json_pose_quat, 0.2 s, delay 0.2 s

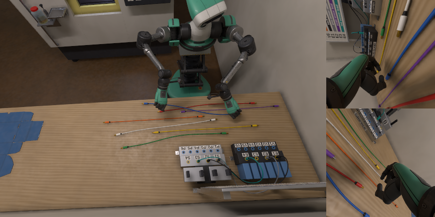R 684 -330 113, 2 -34 -94, 100 8 -1, 5, tips 18 33 107, 18 62 108, 6 43 75, -10 40 66, -22 39 59. L 725 175 37, 3 68 -73, -100 4 0, 6, tips 18 -32 106, 18 -62 107, 6 -44 74, -10 -40 66, -21 -39 60. Base. Camera 1148 -282 1003, -45 -3 -89, 3 100 -5
{"right": {"position": [0.684, -0.330, 0.113], "rotation": [0.127, 0.668, 0.723, -0.121], "gripper": 0.005, "thumb": [0.018, 0.033, 0.107], "index": [0.018, 0.062, 0.108], "middle": [0.006, 0.043, 0.075], "ring": [-0.010, 0.040, 0.066], "little": [-0.022, 0.039, 0.059]}, "left": {"position": [0.725, 0.175, 0.037], "rotation": [0.266, -0.645, 0.670, 0.253], "gripper": 0.006, "thumb": [0.018, -0.032, 0.106], "index": [0.018, -0.062, 0.107], "middle": [0.006, -0.044, 0.074], "ring": [-0.010, -0.040, 0.066], "little": [-0.021, -0.039, 0.060]}, "base": [0.000, 0.000, 0.000]}

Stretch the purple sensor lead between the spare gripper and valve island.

{"right": {"position": [0.684, -0.330, 0.114], "thumb": [0.018, 0.032, 0.107], "ring": [-0.010, 0.040, 0.067], "little": [-0.021, 0.039, 0.059]}, "left": {"position": [0.724, 0.175, 0.017], "rotation": [0.269, -0.639, 0.676, 0.251], "middle": [0.006, -0.044, 0.075]}}
